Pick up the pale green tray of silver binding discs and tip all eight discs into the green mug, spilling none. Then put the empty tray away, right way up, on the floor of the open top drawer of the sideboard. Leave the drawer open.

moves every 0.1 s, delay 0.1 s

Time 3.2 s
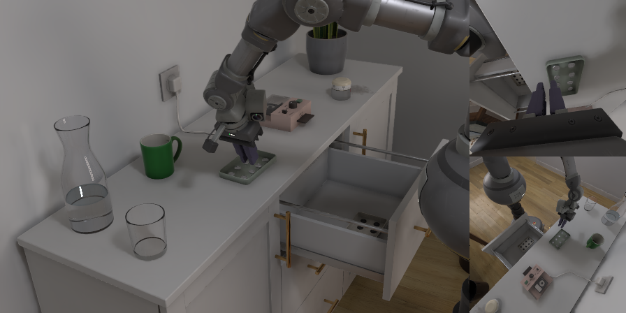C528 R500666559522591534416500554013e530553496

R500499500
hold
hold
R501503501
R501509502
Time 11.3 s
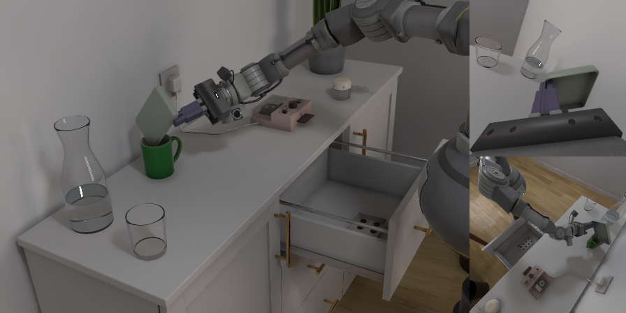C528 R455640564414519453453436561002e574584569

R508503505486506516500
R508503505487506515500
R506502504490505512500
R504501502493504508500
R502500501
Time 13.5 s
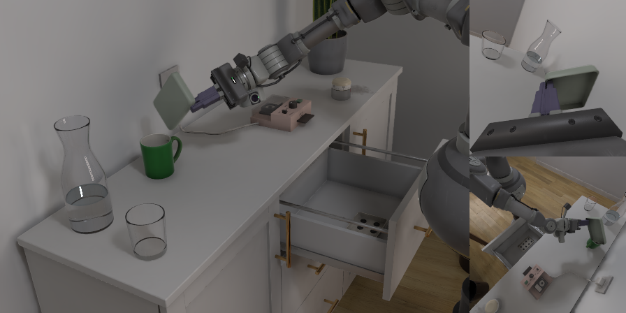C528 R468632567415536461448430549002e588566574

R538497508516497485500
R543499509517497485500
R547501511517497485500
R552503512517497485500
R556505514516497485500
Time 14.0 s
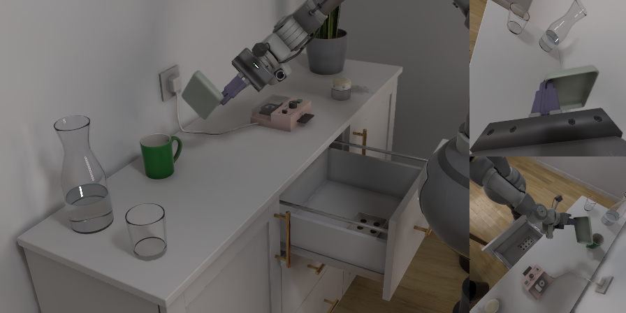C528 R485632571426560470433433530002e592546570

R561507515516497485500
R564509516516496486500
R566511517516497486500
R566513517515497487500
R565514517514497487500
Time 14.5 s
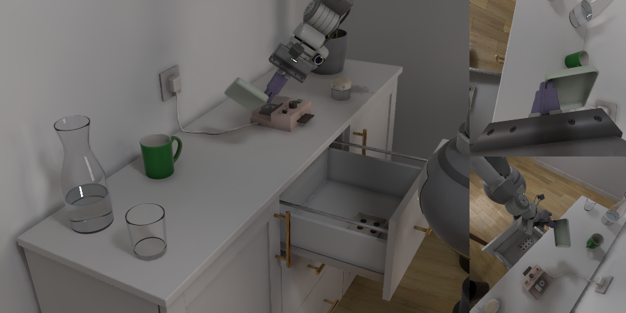C528 R517636579444582487417445510002e599525560

R565515517513497487500
R565516517513498488500
R565517517513498488500
R564519518513498489500
R564520518512498489500
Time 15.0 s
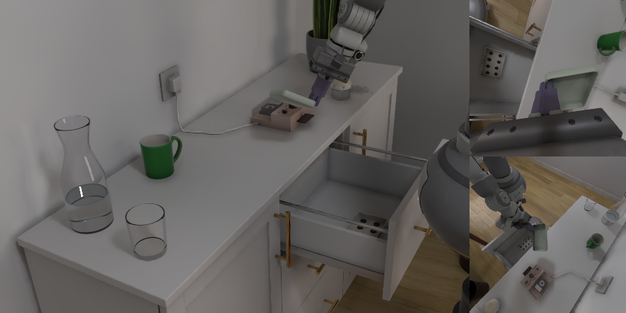C528 R543643586459591502409459498002e604519556

R563522518512498489500
R563523518512498489500
R561525517512498489500
R560527517512498489500
R559531517512498489500
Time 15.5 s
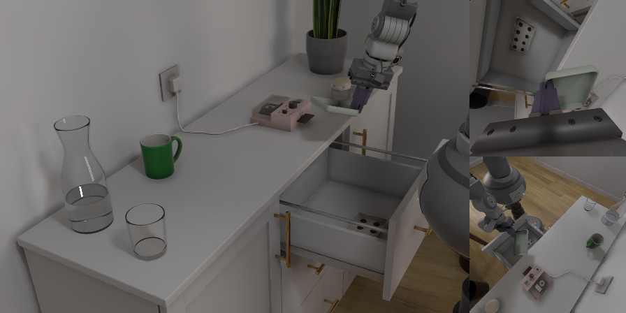C528 R571653594474595518404476489002e610520557

R556534516513498489500
R549538514513498489500
R539539511513498489500
R525534507510499491500
R513525504507499493500
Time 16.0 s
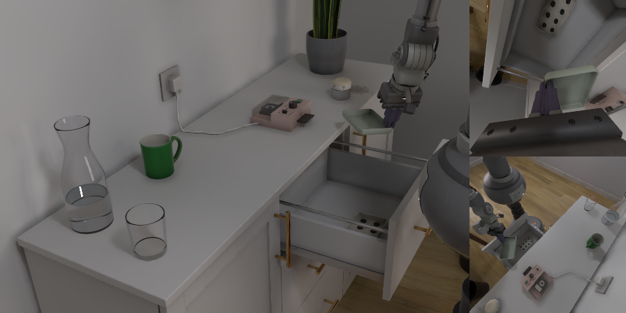C528 R594669600489593536402494484002e613530565

R505514501
hold
hold
hold
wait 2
R499506500
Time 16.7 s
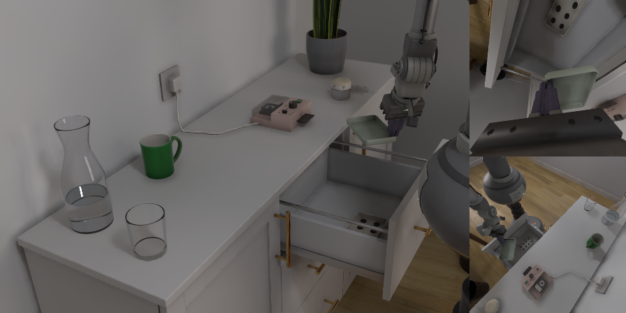C528 R596674601493591540401500483002e609536569

R499513500
R498526500
R498537501
R497546501
R496550502
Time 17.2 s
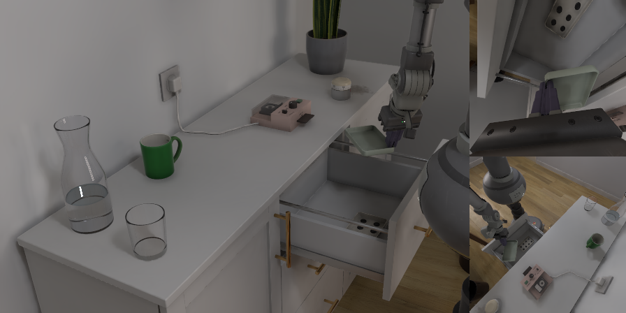C528 R595686602493592540401500483002e608549574

R492550504501500500500
R487549508
R481546511
R478545513
R477544513
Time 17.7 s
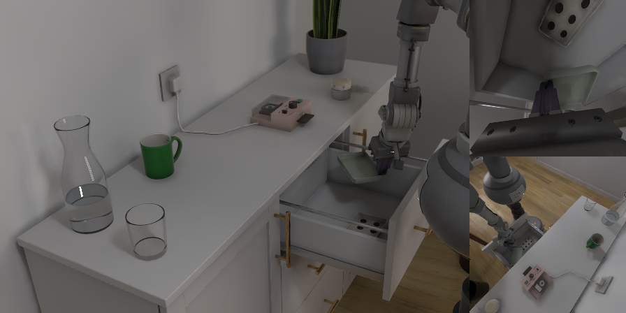C528 R589709605493591540401500483002e601571578

R478545513
R481545511
R484544509
R490538506
R494530503
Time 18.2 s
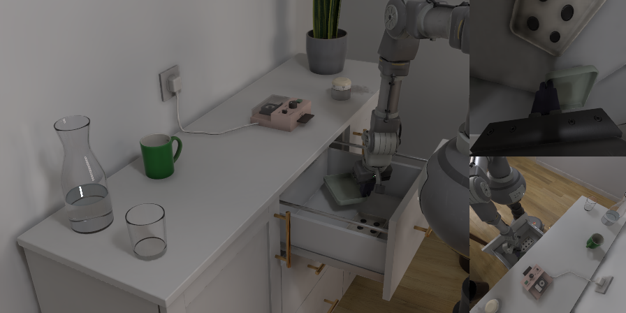C528 R581728610493591540401500483002e594588577

R499521501
R500514500
R500508500
R500504500500500500511
hold
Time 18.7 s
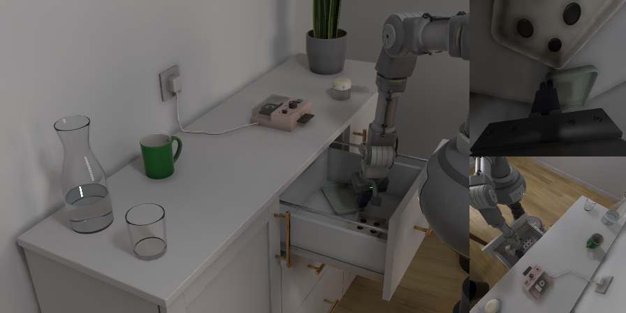C528 R580735611493591540401500483002e593598575

hold
hold
hold
hold
hold
hold
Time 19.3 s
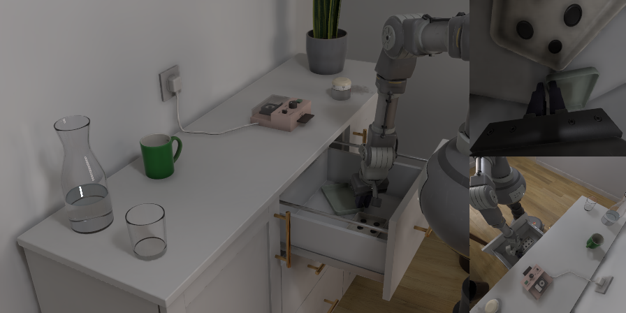C528 R580736611493591540401500483013e593599575

R500493500
R501486500
R503473499
R507462497500500500506e508461508
R513452493e515452509
R518448489500500500531
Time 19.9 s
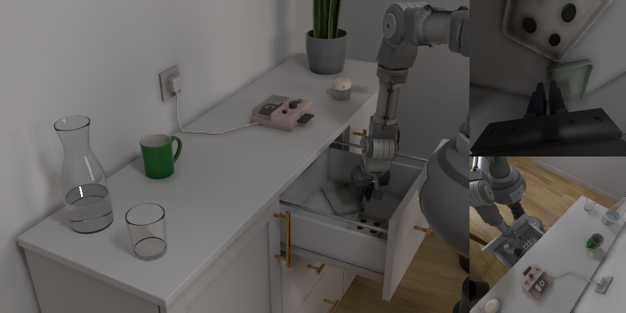C528 R581728610493591540401500483013e594591576

R523446486
R526446484499500500540
R526445484499500500540
R523444486499500500540
R516442490500500500540
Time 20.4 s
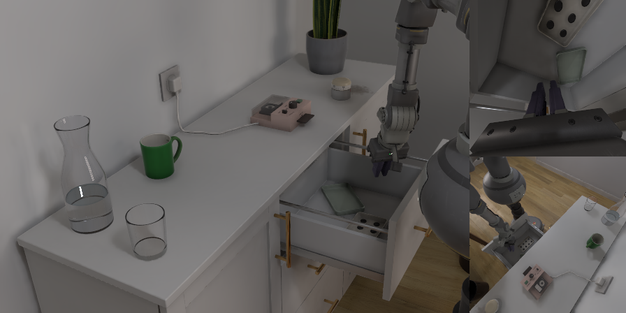C528 R592701603493591540401500483013e605561577

R509441494500500500540
R504443497500500500540
R501449499499500500540
R500461500499500500540
R500474501500500500540
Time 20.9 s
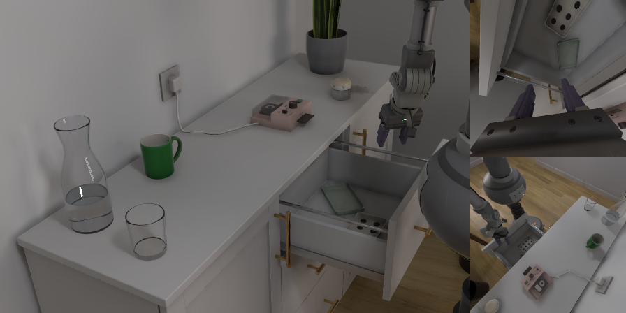C528 R595678601493591540401500483053e608541571

R500487501500500499523
R500494500
hold
hold
R500500500
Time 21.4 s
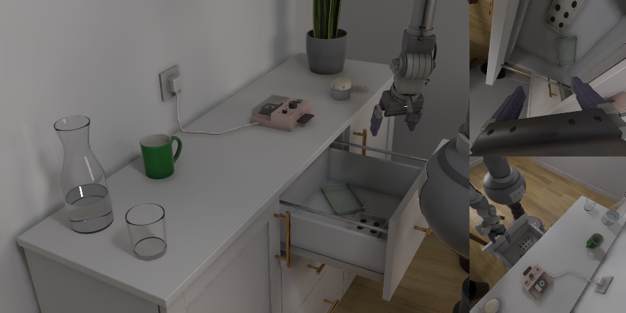C528 R595671601493591540401500483094e607534567

hold
hold
hold
hold
hold
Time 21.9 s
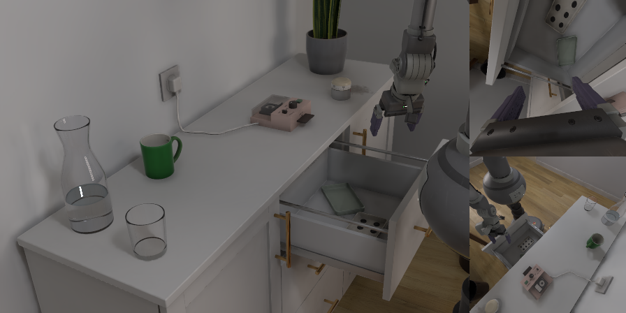C528 R595671601493591540401500483094e607534567

hold
hold
hold
hold
hold
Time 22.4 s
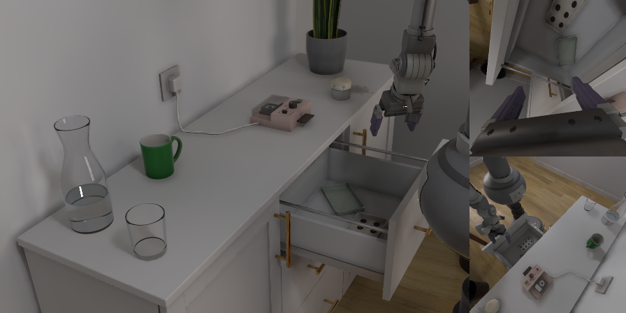C528 R595671601493591540401500483094e607534567

done
